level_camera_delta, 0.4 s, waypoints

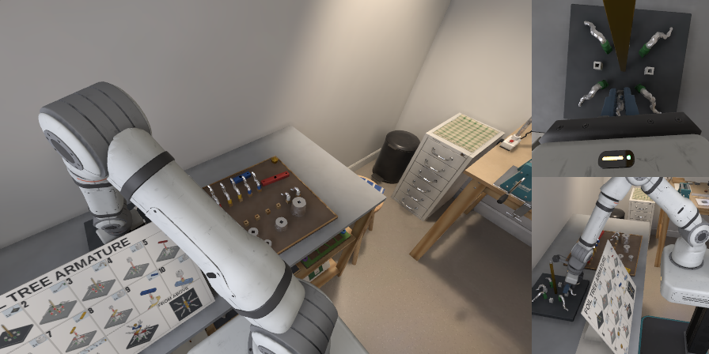R -439 719 430, -27 93 26, 72 1 70, 13. Base. Camera 781, 0 72 69, 100 0 0

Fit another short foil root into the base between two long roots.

R500507500500500500498 B500500500
